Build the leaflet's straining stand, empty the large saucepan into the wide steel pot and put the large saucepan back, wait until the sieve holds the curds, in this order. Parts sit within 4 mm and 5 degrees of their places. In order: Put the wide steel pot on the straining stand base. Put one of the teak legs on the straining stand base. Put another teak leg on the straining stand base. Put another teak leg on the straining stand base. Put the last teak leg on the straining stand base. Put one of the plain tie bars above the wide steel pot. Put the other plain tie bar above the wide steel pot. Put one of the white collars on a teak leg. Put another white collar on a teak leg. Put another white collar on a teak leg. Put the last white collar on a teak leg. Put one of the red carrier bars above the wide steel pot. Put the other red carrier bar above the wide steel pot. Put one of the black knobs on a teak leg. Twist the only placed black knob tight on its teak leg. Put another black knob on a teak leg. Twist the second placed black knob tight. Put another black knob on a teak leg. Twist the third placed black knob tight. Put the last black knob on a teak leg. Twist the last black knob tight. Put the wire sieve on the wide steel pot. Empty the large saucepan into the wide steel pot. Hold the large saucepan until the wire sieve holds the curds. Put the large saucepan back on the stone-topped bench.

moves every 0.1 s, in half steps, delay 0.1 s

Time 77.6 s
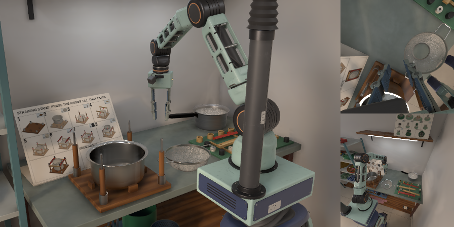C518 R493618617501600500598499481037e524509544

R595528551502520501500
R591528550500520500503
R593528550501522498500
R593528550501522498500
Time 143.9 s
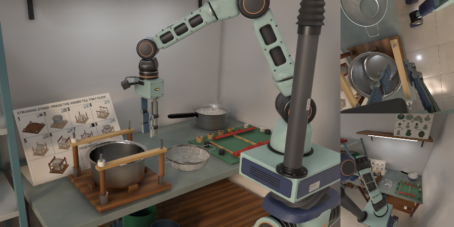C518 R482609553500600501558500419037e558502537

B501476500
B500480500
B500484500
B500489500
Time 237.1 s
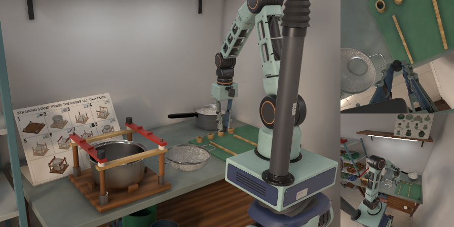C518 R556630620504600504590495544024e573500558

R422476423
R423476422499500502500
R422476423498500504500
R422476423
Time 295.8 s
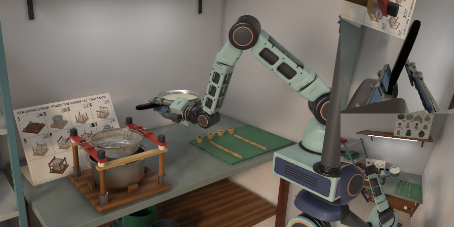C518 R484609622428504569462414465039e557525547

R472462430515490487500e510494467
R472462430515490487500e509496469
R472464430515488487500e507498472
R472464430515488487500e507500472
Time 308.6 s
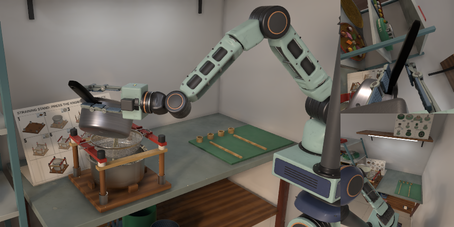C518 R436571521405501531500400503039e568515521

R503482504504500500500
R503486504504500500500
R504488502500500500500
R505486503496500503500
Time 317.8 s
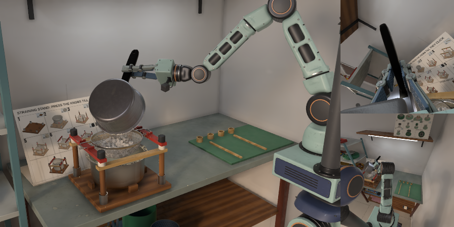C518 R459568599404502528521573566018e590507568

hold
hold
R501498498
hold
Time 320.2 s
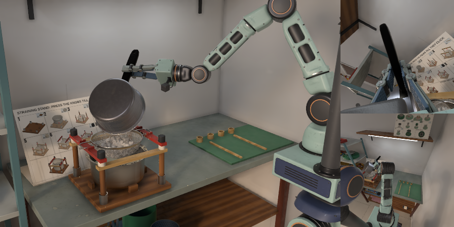C518 R459568599404502528521573565018e590507568

R497484483505500498500
R492470467513500497500
R488458452520500496500
R484454438526500493500
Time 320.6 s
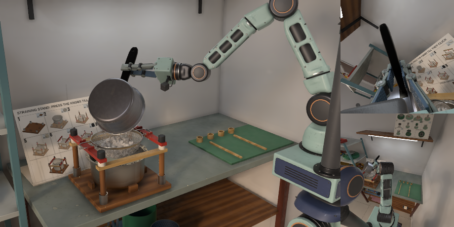C518 R458565595404502529523567570018e591505564

R483454431529498492500
R482456429530498493500
R480460428531498491500
R478466422533498492500
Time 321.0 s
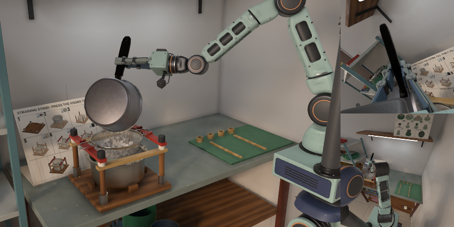C518 R454556581404502529527547584018e592502554

R481470421532500494500
R482478424530500493500
R480482428531498491500
R480492432531498491500
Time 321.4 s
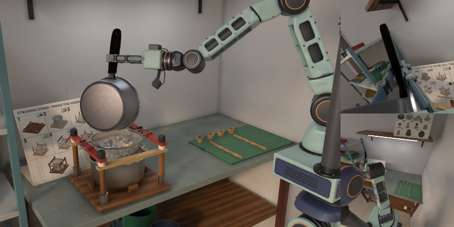C518 R449550565405502530530521593018e590501546

R481500435533498492500
R483506436534498490500
R484508441534498490500
R486510442534498490500
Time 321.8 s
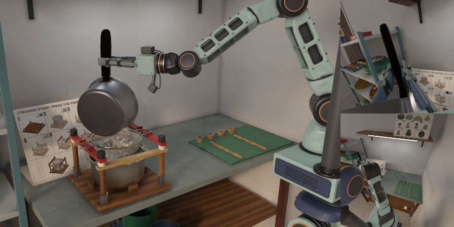C518 R445550551405502531530494595018e586502541

R485510444533498492500
R485510444534498490500
R486508446534498490500
R488508447534498490500
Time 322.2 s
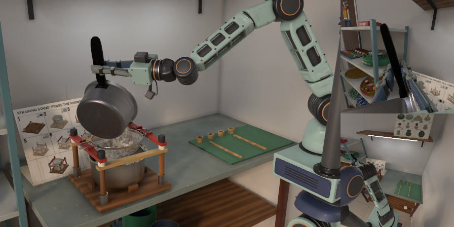C518 R442553539405502531528467590018e581505536

R489506454530498493500
R493488474521500495500
R502470501512504495500
R518460536511508492500
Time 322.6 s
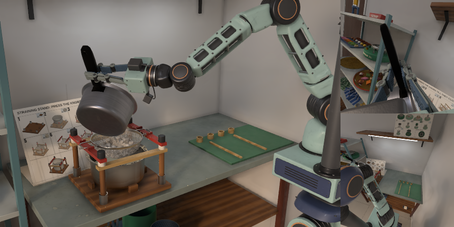C518 R439554530405502531525447581018e578507531

R531468564512510490500
R538490586514512489500
R543514595514514489500
R542534596512512490500
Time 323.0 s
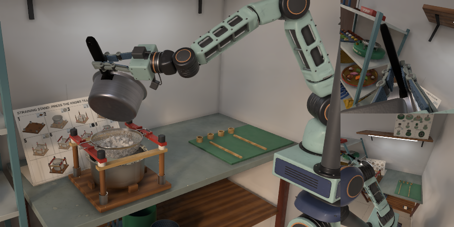C518 R445548542408506538527438574018e585503533

R543540595512512490500
R543544595512512490500
R542544592512512490500
R541544589512512490500
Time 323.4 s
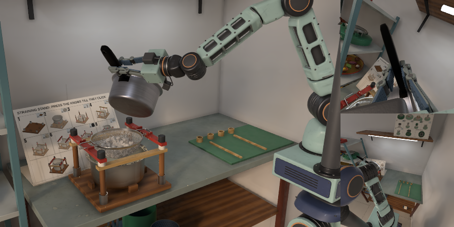C518 R454556562412509546528431567018e588501536

R543544590512510490500
R542546592510510489500
R542546592511512487500
R542546592512514488500
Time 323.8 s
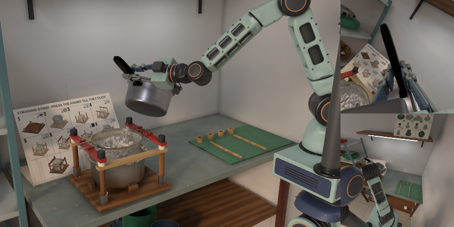C518 R463567582416511553528425560018e588501540

R543544590512512488500
R542544592510510489500
R543544590510510489500
R543544590512512488500
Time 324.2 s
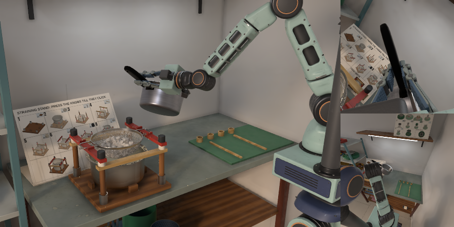C518 R472577601422513561527419552018e585503545

R543546590512512488500
R542546592511512487500e475520537
R543544590510512489500e476522539
R543544590512512488500
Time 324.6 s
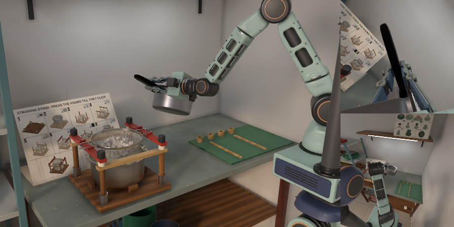C518 R481587621428513568525413543018e580507552

R541544589512510488500
R541542589511510487500
R543544593511512487500
R543544588510512489500
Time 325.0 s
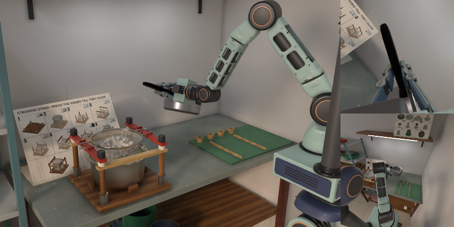C518 R490597641434513574521409535018e574514561

R542544587510512489500
R544544591512512488500
R543544590512510488500
R541542589511510487500
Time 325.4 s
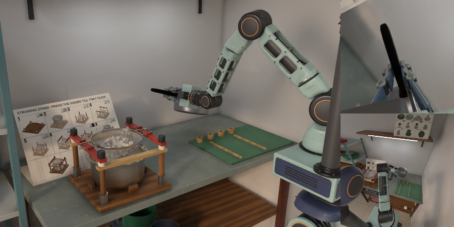C518 R499607661441512580518405527018e569523571

R543542590511512487500
R542544587511512487500
R542546587511512487500
R540548587511512487500
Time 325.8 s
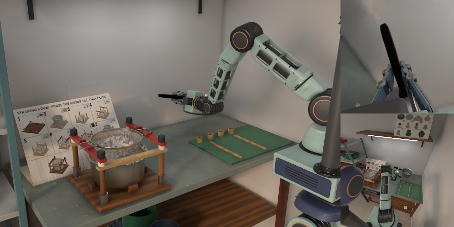C518 R508618680447510585513403519018e565535581

R539552584511510487500
R537560579510510489500e495578547
R533568572510510489500e498584546
R527572558507508490500
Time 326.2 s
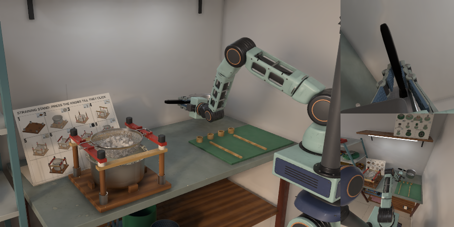C518 R517630699454507589508401512018e563550591

R520568541506506492500
R512554521
R503536508
R500516500
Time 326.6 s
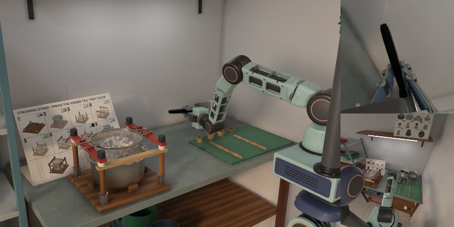C518 R522645708458505591505400508018e563567598

hold
hold
R500496500503500495500
hold
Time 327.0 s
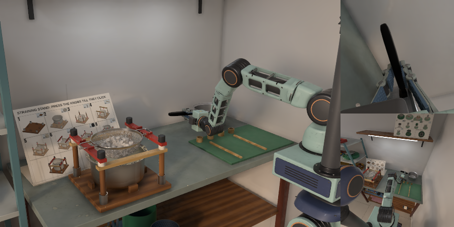C518 R522647708459506591505400508018e563569598

R498500499503500495500
R497504501504500496500
R497506501504500496500
R497508501503500495500
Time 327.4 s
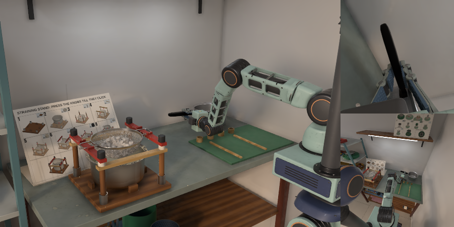C518 R522648709459505591503400507018e562570598

R497506501503500495500
R498506499
R500508500
R501508498
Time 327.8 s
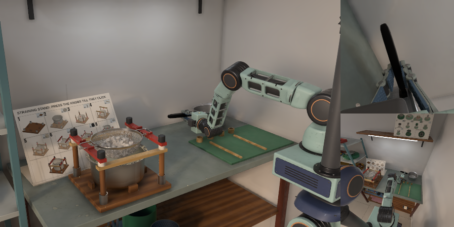C518 R521650709459505591502400507018e562572598

R501506498
hold
hold
hold
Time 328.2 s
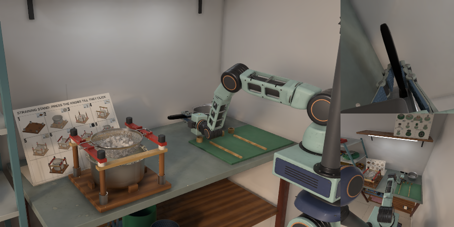C518 R521651709459504591502400506018e562574598

R502502501498500499530
hold
R500502500
hold
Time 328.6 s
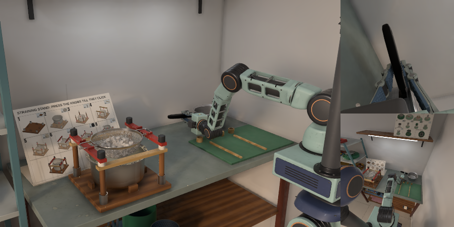C518 R521651709459505591502400506028e562574598

R500500500500500500500
R500500500
R504498493
R510494480
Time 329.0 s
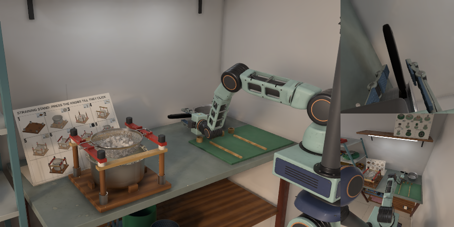C518 R521651709459505591502400506048e562574598

R515490465
R522492451
R522476451
R518450464
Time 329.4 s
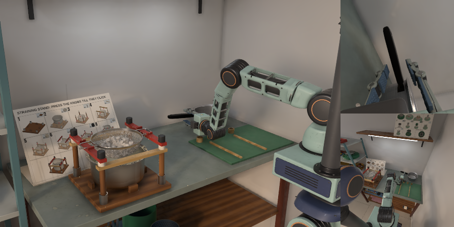C518 R524650702459505591502400507048e561569596

R516424468
R519408461
R520406454
R519414456e523412467
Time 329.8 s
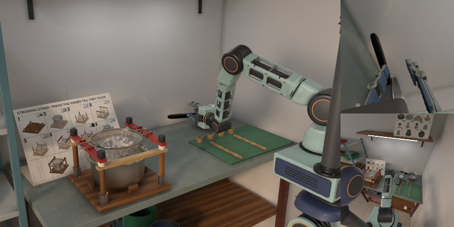C518 R528635693459505591502400507048e561552590

R516430463
R513450473
R506472483
R503488495
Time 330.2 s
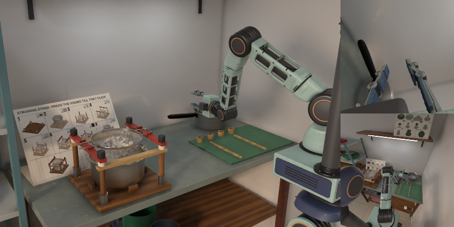C518 R531620685458506591502400507048e565537583

hold
hold
hold
hold
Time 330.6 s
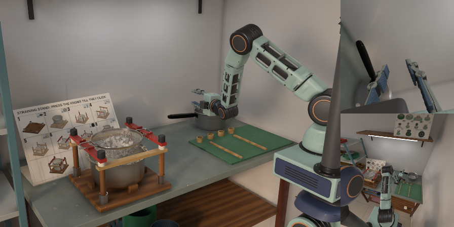C518 R532619684458505591502400506048e566535583

hold
R499500502
hold
hold
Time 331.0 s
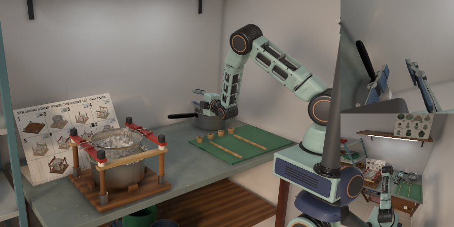C518 R532619684458505591502400506048e566535583

hold
hold
hold
hold
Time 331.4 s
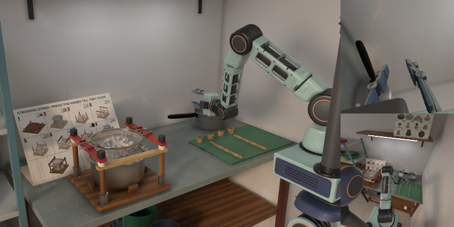C518 R532619684459505591502400506048e566535583

hold
hold
hold
hold
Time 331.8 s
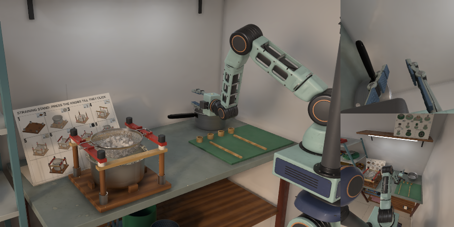C518 R532619684459505591502400506048e566535583

hold
hold
hold
hold
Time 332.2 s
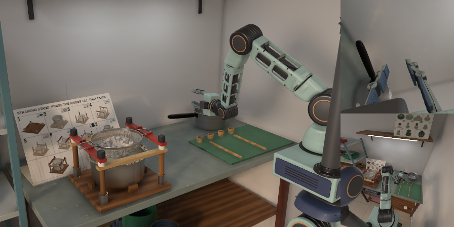C518 R532619684459505591502400506048e566535583

hold
hold
hold
hold
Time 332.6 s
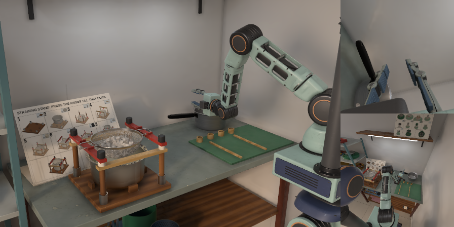C518 R532619684459505591502400506048e566535583

hold
hold
hold
hold
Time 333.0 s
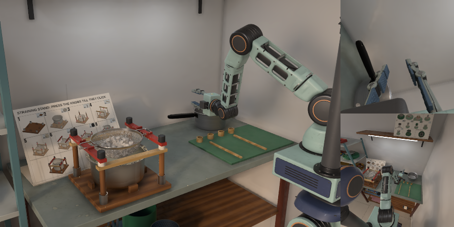C518 R532619684459505591502400506048e566535583

hold
hold
hold
hold
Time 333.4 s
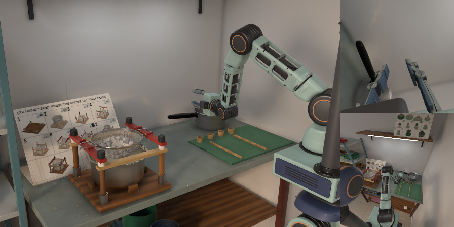C518 R532619684459505591502400506048e566535583

hold
hold
hold
hold
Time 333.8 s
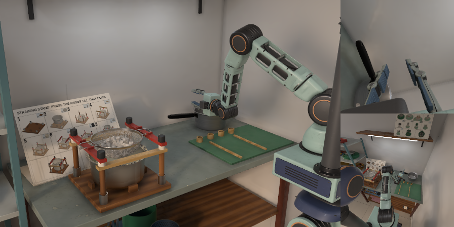C518 R532619684459505591502400506048e566535583

hold
hold
hold
hold
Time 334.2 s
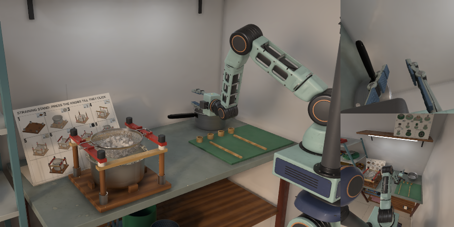C518 R532619684459505591502400506048e566535583

hold
hold
hold
hold
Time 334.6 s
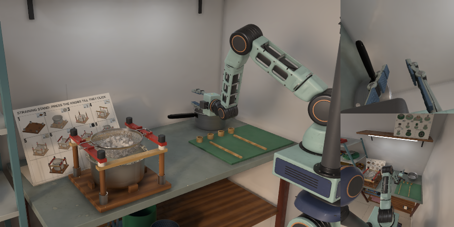C518 R532619684459505591502400506048e566535583

done
